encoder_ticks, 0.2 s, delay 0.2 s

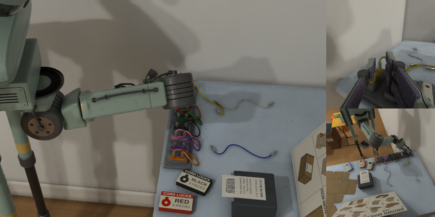R joints 3 100 -126 131 -4 -107 -54, 657 333 47, 95 31 -3, 31 -95 0, 20. Torso joints 605. Base. Camera 449 -957 1015, 8 76 -64, 100 -10 0
2083,3185,610,3535,2007,834,1439,20,605,0,0,2048

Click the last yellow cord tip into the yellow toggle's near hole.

2226,3218,937,3551,2454,994,1373,20,604,0,0,2048
